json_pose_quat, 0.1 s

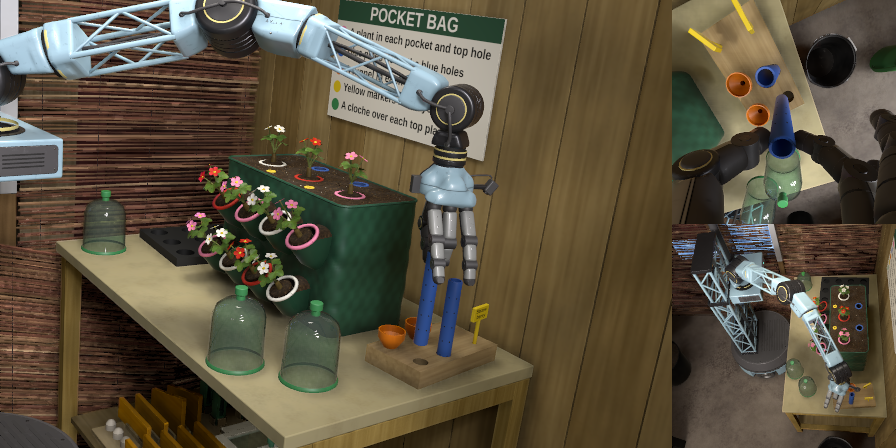R 603 -737 245, 0 0 -100, -50 -86 0, 21, tips 0 -25 175, 30 99 174, 0 19 177, -30 108 170. Camera -540 -1615 682, 68 68 -27, 72 -68 11
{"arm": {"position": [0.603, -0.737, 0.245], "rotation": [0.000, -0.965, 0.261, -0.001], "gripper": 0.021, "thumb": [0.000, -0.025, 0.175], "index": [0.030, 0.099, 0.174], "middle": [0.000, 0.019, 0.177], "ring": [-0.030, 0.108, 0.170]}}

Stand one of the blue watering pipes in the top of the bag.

{"arm": {"position": [0.620, -0.707, 0.296], "rotation": [0.000, -0.970, 0.244, -0.001], "gripper": 0.006, "thumb": [0.000, -0.004, 0.166], "index": [0.030, 0.096, 0.176], "middle": [0.000, -0.013, 0.162], "ring": [-0.030, 0.108, 0.171]}}
